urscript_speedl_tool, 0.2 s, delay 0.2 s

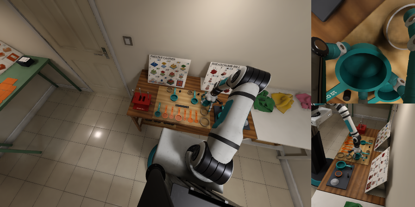R 501 901 496, 0 100 0, -96 0 29, 76, tips 0 -45 146, 93 -30 143, 27 37 146, -28 38 146, -95 -31 142. Base. Camera 963, 0 88 47, 100 0 0

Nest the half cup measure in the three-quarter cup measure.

speedl(in_tool([0.107, -0.166, -0.066, 0.00, 0.00, 0.00]), a=5)
rq_move(156)
set_thumb([0.000, 0.000, 0.000])
set_index([0.000, 0.000, 0.000])
set_middle([0.000, 0.000, 0.000])
set_ring([0.000, 0.000, 0.000])
set_little([0.000, 0.000, 0.000])
set_base([0.000, 0.000, 0.00])
